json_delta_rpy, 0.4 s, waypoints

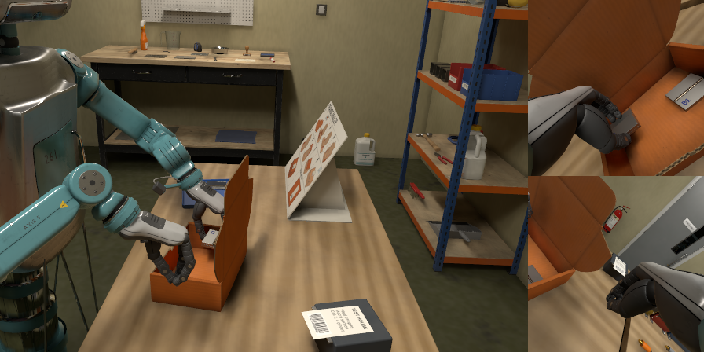R 440 -268 161, 14 1 -99, 99 6 14, 0, tips 14 42 123, 21 51 125, 4 51 125. L 472 42 69, 0 0 -100, -99 17 0, 33, tips 16 -23 124, 21 -69 126, 5 -73 125. Base. Camera 596 -995 657, 0 93 -38, 100 2 4

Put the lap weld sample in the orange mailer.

{"right": {"position": {"x": -0.2, "y": 0.0, "z": -0.2}, "thumb": {"thumb_x": 0.5, "thumb_y": 2.9, "thumb_z": -0.9}, "index": {"index_x": -0.2, "index_y": -3.2, "index_z": -0.9}, "middle": {"middle_x": 0.1, "middle_y": -0.9, "middle_z": -0.3}}, "left": {"position": {"x": -0.5, "y": 0.5, "z": -45.1}, "rotation": {"roll": -0.3, "pitch": -0.2, "yaw": 0.0}, "grip": 0.19, "thumb": {"thumb_x": 2.9, "thumb_y": -25.3, "thumb_z": -8.0}, "index": {"index_x": -0.8, "index_y": 20.3, "index_z": -7.3}, "middle": {"middle_x": 0.1, "middle_y": 9.6, "middle_z": -4.0}}}
